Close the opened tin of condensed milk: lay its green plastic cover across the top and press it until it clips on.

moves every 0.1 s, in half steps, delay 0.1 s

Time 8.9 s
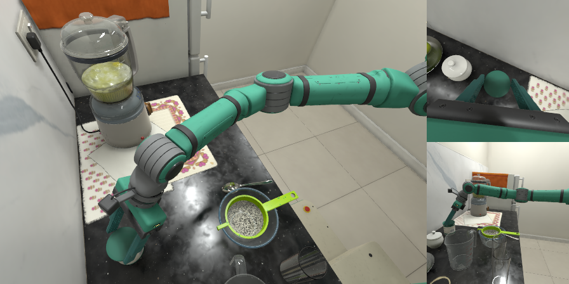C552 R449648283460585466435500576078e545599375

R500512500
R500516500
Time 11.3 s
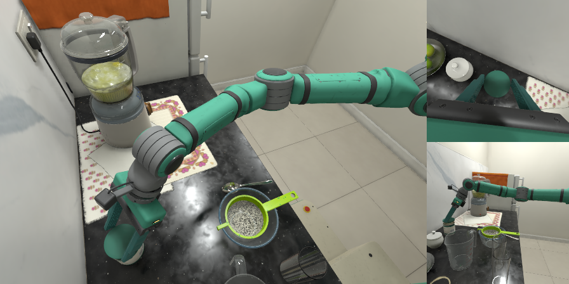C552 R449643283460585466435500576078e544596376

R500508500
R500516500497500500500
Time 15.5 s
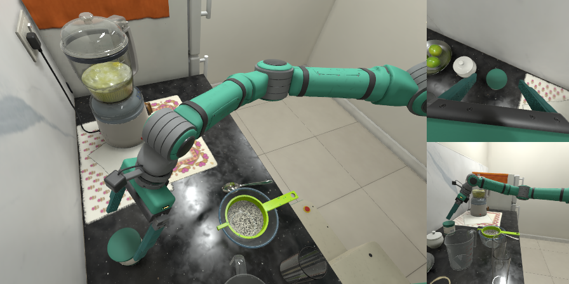C552 R454635287460585464435501576128e545594383

R512478509
R506490505
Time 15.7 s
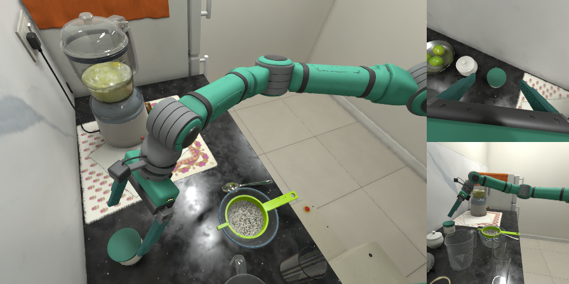C552 R455631289460585464434501575128e545592386

hold
hold
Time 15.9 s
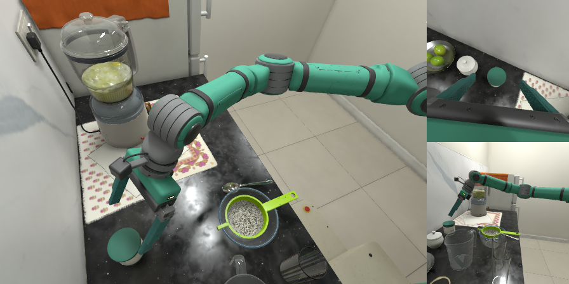C552 R456631289461585464434501575128e545592387

hold
hold
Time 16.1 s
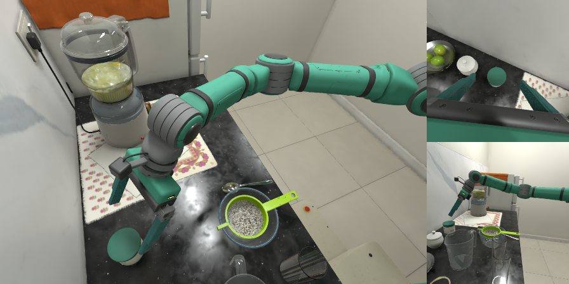C552 R456631289461585464434501575128e545592387

hold
hold
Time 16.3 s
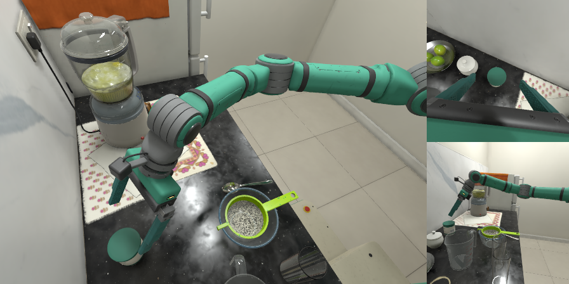C552 R456631289461585464434501575128e545592387

hold
hold
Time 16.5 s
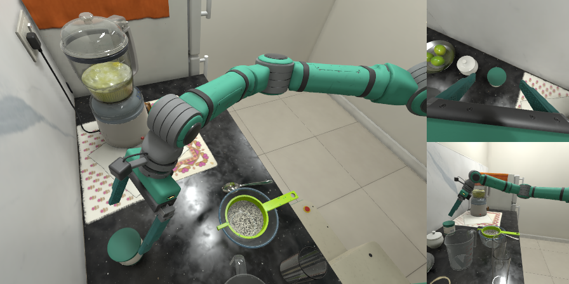C552 R456631289461585464434501575128e545592387

done
